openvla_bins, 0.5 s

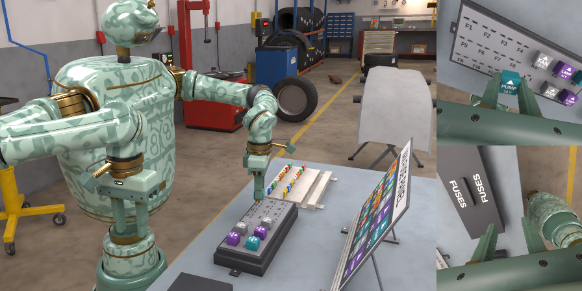R -170 161 772, 2 94 33, -92 -11 37, 40. L 118 132 1123, 3 95 33, -25 32 -91, 27. Base. Camera 618, -3 -95 -32

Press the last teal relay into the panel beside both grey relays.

128 128 128 128 128 128 92 106 169 112 128 161 141 0 128 128 128
